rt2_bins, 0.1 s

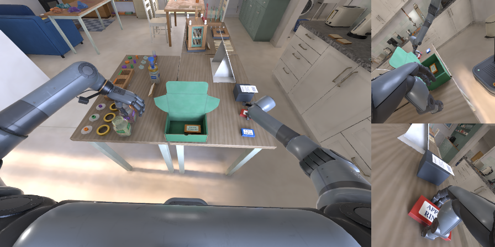R 683 -415 838, 0 0 -100, 91 -41 0, 66, tips 17 6 124, 28 91 125, 6 86 125, -16 86 121. L 502 262 1035, 0 -1 -100, -7 100 -1, 52, tips 17 -13 123, 27 -81 125, 6 -81 125, -16 -81 121. Base. Head 2 54. Camera 123 2 1482, 59 2 -81, 3 -100 0

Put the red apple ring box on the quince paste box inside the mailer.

0 128 128 128 128 128 128 94 128 129 128 128 128 128 128 127 128 128 127 128 128 128 128 128 128 128 118 128 128 128 128 128 128 128 128 128 128 128 128 128 128 128 128 128
